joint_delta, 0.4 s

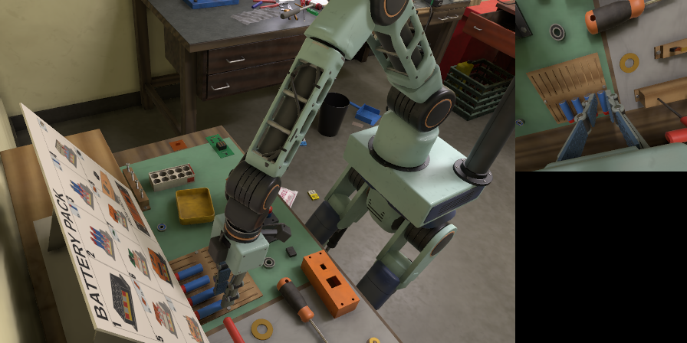R joints 1 38 14 105 -19 32 25, 544 85 56, 12 0 -99, 0 100 0, 20. Torso joints 371. Base. Camera 790 469 795, -44 -60 -67, -85 51 11

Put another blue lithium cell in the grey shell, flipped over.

R490527485504490468509500 B500500500
